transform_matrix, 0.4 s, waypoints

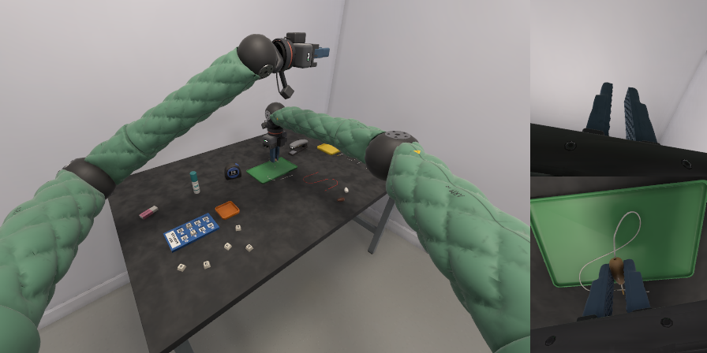R 1038 15 889, -1 0 -100, 76 -65 -1, 13. L 835 -103 1332, 64 -77 0, 77 64 0, 16. Camera 156 7 1387, 83 5 -56, 6 -100 0
right matrix: 0.648 0.761 -0.011 1.038 0.761 -0.648 0.001 0.015 -0.007 -0.009 -1.000 0.889; gripper: 0.013
left matrix: 0.001 0.766 0.643 0.835 -0.003 0.643 -0.766 -0.103 -1.000 -0.001 0.003 1.332; gripper: 0.016

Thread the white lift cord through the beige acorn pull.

right matrix: 0.648 0.761 -0.003 1.049 0.761 -0.648 -0.001 0.021 -0.003 -0.002 -1.000 0.850; gripper: 0.000
left matrix: 0.001 0.766 0.643 0.835 -0.001 0.643 -0.766 -0.104 -1.000 0.000 0.002 1.332
